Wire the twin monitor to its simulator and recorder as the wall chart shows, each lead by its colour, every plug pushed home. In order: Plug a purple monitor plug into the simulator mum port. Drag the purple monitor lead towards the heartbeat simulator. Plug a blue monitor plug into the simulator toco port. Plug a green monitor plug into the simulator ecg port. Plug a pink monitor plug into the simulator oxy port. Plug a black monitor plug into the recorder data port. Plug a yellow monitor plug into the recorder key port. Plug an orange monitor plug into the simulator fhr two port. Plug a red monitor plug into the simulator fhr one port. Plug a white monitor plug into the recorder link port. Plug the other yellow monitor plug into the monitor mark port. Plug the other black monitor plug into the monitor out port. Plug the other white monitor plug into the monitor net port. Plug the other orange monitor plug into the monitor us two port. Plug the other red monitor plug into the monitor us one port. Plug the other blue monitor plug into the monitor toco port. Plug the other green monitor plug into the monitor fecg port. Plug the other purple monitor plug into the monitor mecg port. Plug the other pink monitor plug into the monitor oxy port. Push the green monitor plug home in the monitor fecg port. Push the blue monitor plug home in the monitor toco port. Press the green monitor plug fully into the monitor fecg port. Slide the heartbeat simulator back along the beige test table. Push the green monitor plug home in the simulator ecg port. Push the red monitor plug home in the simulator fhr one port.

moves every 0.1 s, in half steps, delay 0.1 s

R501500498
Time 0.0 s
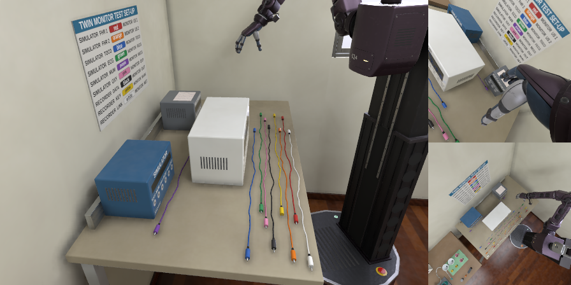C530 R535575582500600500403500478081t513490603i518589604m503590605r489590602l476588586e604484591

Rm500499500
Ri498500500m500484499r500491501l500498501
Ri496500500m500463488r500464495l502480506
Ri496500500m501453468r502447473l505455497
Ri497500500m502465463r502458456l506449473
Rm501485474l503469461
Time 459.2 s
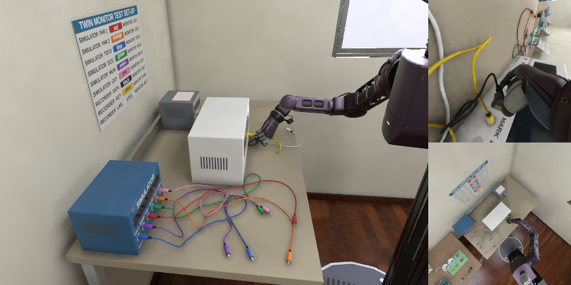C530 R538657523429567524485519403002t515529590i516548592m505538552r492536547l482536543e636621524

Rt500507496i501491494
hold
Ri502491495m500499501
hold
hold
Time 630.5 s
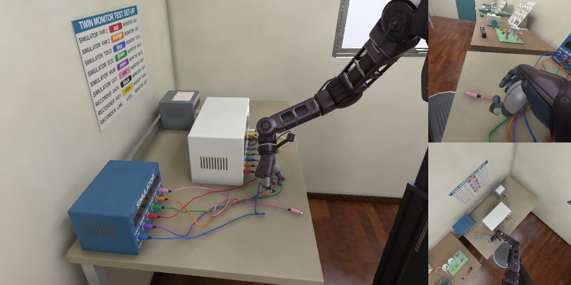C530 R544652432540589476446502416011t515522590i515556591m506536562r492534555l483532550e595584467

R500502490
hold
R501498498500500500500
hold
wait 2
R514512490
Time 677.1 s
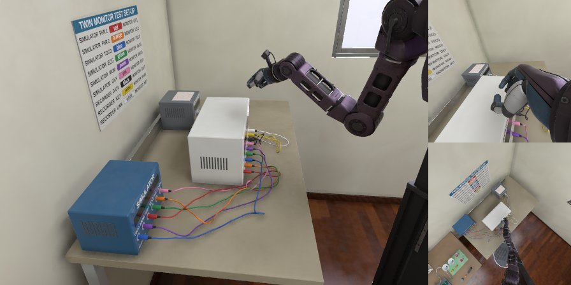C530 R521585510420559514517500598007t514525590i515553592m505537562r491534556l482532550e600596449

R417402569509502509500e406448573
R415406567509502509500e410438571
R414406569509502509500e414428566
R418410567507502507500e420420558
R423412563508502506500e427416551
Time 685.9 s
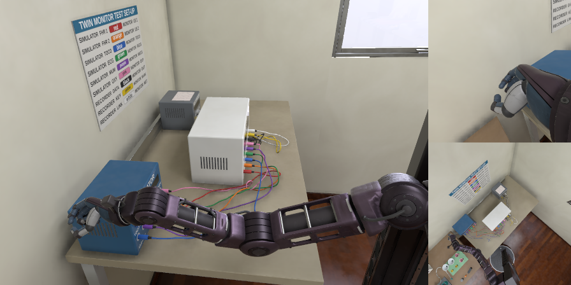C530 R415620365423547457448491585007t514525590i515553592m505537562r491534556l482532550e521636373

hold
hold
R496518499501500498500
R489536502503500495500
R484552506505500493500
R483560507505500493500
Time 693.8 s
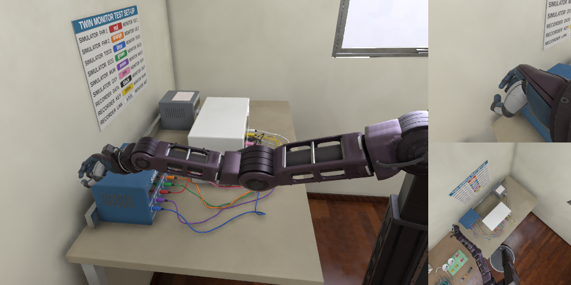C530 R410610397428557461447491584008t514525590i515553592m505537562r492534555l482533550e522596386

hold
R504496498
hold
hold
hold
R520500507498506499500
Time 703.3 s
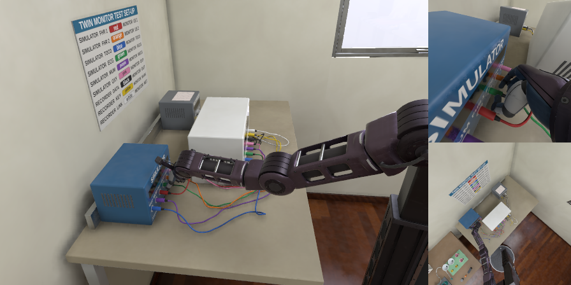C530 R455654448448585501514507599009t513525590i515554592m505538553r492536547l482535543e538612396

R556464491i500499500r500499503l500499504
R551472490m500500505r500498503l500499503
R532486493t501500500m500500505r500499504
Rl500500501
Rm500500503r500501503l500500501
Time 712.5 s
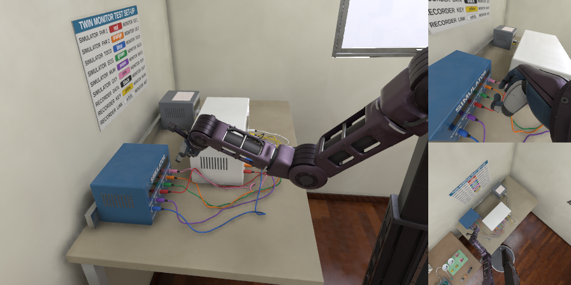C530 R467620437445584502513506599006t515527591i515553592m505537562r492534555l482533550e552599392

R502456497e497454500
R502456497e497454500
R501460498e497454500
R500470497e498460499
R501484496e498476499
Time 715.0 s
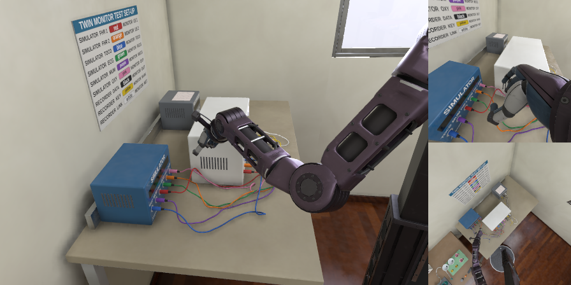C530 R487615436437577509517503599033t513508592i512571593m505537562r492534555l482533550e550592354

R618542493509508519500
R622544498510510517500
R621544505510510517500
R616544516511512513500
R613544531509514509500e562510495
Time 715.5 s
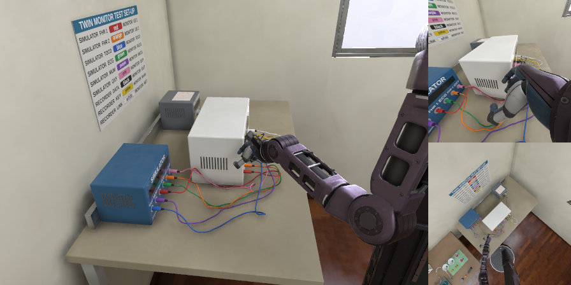C530 R517626437428566521525497597033t513508592i512571593m505537562r492534555l482533550e577601347

R601542552508518503500e537508514
R584536575507520497500
R564530590506522492500
R547524597505522486500
R531518591503520485500
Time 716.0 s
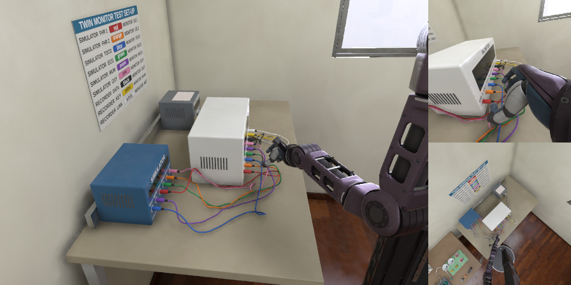C530 R537635458435566536541491591033t513508592i512571593m505537562r492534555l482533550e579602357

R522512577502516487500
R516508558500512490500
R513506541500510493500
R510502524501506496500
hold
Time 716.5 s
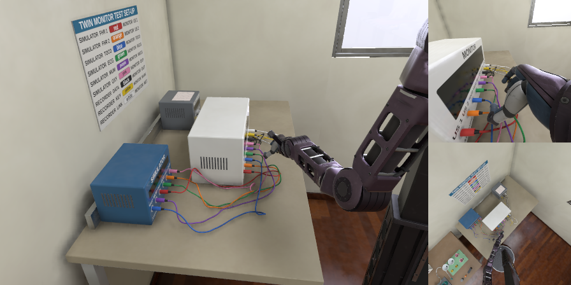C530 R541638473444571543549486586033t513508592i512571593m505537562r492534555l482533550e571601369

hold
hold
hold
hold
hold
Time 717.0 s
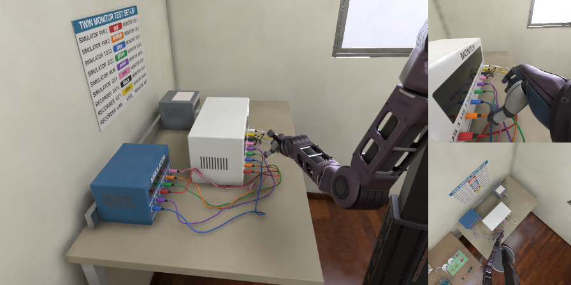C530 R541638473444571543549486586033t513508592i512571593m505537562r492534555l482533550e571601369

hold
hold
hold
hold
hold
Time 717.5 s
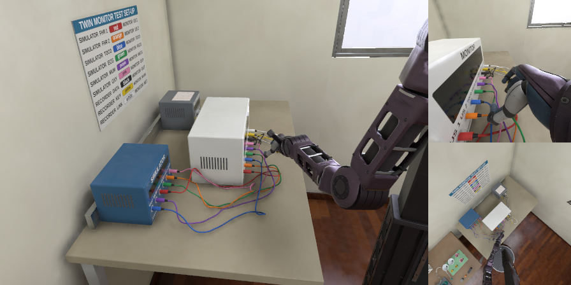C530 R541638473444571543549486586033t513508592i512571593m505537562r492534555l482533550e571601369

done
